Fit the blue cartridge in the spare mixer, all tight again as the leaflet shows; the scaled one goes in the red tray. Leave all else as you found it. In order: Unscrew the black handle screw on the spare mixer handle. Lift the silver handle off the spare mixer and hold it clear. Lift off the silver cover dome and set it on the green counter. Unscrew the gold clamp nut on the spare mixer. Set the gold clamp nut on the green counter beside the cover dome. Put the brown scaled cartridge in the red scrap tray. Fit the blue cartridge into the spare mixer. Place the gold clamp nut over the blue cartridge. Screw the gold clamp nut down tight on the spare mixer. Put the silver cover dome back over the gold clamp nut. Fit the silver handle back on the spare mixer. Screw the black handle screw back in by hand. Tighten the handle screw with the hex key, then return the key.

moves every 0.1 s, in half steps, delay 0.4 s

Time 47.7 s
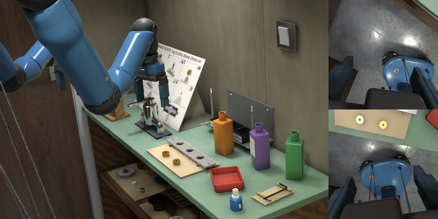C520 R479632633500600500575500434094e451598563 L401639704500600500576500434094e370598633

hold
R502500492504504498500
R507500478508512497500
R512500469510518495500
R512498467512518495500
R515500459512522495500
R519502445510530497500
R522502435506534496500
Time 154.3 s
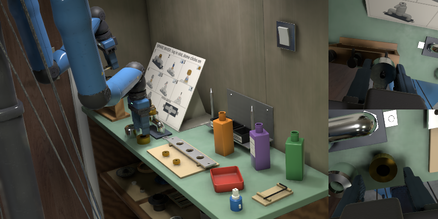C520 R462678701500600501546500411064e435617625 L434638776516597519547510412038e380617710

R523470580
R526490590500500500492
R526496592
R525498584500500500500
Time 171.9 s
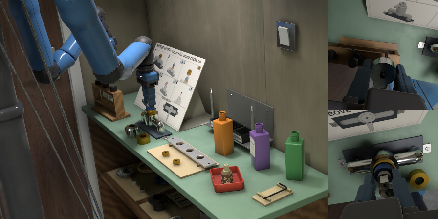C520 R471666730500600500546500411029e445606654 L434638776516597519547510412038e380617710

R490456465
R482476435500500500525
R475492416
R474500410498500500512
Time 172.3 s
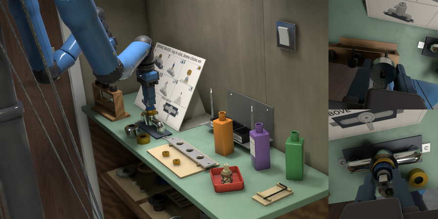C520 R471663729500600500546500411029e445606653 L434638776516597519547510412038e380617710

R475516414
R479534425
R485560449
R494580476
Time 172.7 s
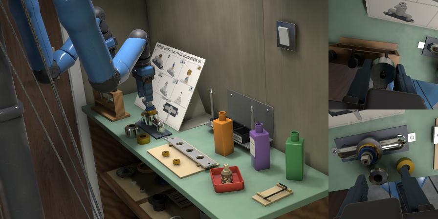C520 R466658715500600500546500411061e440613638 L434638776516597519547510412038e380617710

R499590492
R500586498
R500552500
hold
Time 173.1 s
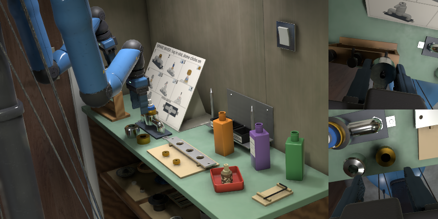C520 R462667702500600500546500411066e436617627 L434638776516597519547510412038e380617710

hold
hold
hold
R500500500
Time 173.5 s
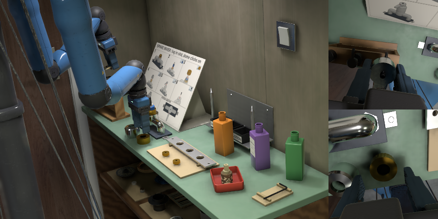C520 R462682701500600499546499411066e436617626 L434638776516597519547510412038e380617710

R500510500
R500526500502500500500
R500536500
R500538498
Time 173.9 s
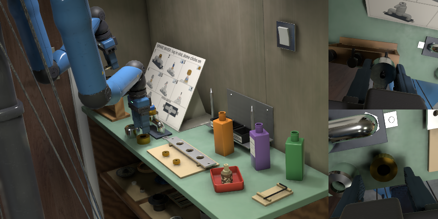C520 R462682701500600499546499411066e436617626 L434638776516597519547510412038e380617710

R500534500
R500530500
R500522500
hold
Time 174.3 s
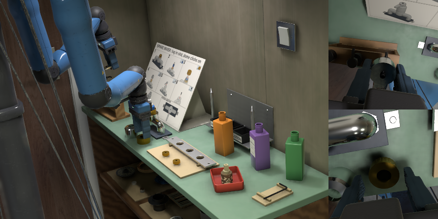C520 R462689701500600500546500411066e436617627 L434638776516597519547510412038e380617710

hold
R500500500500500500460
R500500500500500500460
R500498500500500500460
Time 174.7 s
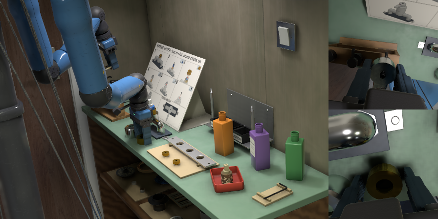C520 R462694701500600500546500411066e436616628 L434638776516597519547510412038e380617710

hold
hold
R500500500500500500460
R500500500500500500490
R500500500500500500490
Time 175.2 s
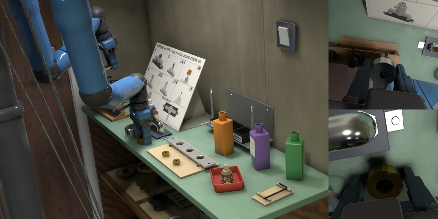C520 R462694701500600500546500411052e436616628 L434638776516597519547510412038e380617710

R500500500500500500490
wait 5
R500456500500494500500
R500414498500488500500
R498400498500478500500
R500402500500468500500
R502408504500464500500
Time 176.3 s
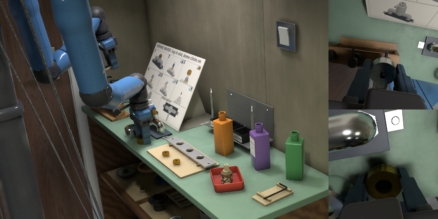C520 R462690702500600500548500412051e436616627 L434638776516597519547510412038e380617710

R503418514498464500500
R510436535498462500500
R515458555500462500500
R520478571500464500500
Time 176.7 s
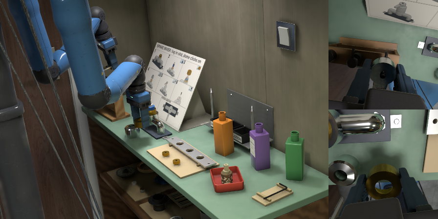C520 R462671701500600501563501422051e436617626 L434638776516597519547510412038e380617710

R525492584500464500500
R526496592500464500500
R525498586500466500500
R515498553502480500500
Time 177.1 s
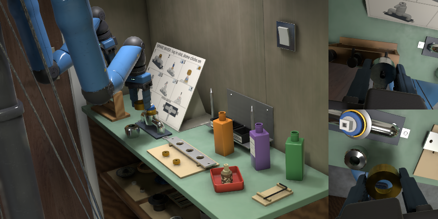C520 R465660710500600501582500443051e440614638 L434638776516597519547510412038e380617710

R503498516502494500500
hold
hold
R500498498
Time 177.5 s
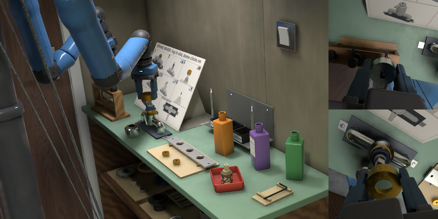C520 R471659729500600499594500465051e445606654 L434638776516597519547510412038e380617710

hold
R500508502
R500526502
R500538500
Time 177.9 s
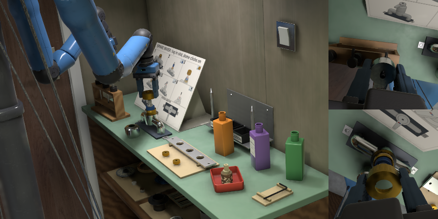C520 R471659729500600500594500466051e445606653 L434638776516597519547510412038e380617710

R500538500
R500532500
R500524500
R500520500
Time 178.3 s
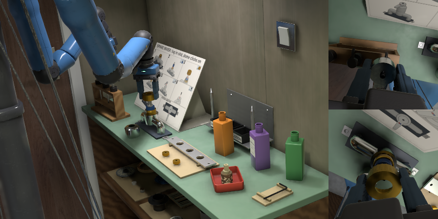C520 R471664729500600500594500466051e445606654 L434638776516597519547510412038e380617710

R500518500
R500512500
hold
hold
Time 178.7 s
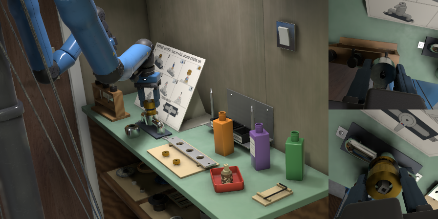C520 R471671729500600500594500466051e445606654 L434638776516597519547510412038e380617710

hold
R500502500500546498500
R500502500500592498500
R500502500500608500500
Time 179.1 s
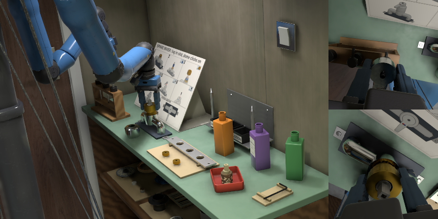C520 R471672729500600500594500466051e445606654 L434638776516597519547510412038e380617710

R500502500500608500500
R500502500500610500500
R500502502500610500500
R500502502500610500500
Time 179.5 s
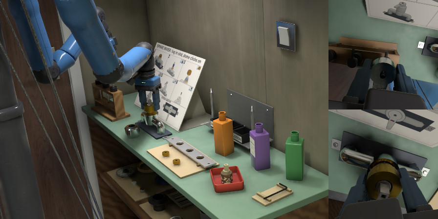C520 R471672729500600500563500422051e445606654 L434638776516597519547510412038e380617710

R500502502500610500500
R500502502500610500500
R500502504500610500500
R500502504500610500500
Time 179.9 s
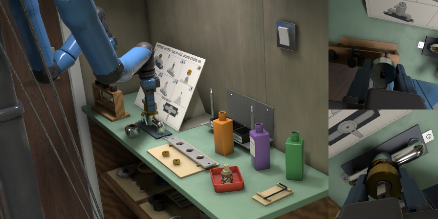C520 R471672729500600500486500401051e445606654 L434638775516597519547510412038e380617710

R500502504500610500500
R500502504500610500500
R500502504500604500500
R500502504500564500500
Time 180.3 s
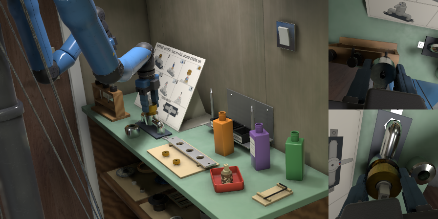C520 R471672729500600500418500443051e445606654 L434638775516597519547510412038e380617710

R502502504500524500500
hold
hold
R502502504500500500510
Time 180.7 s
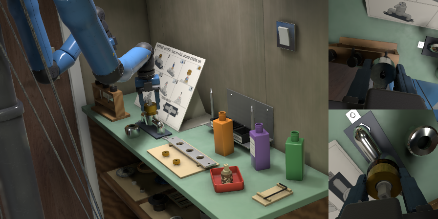C520 R471672729500600500400500505051e445606654 L434638775516597519547510412038e380617710

hold
hold
hold
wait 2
R500498500500492500500
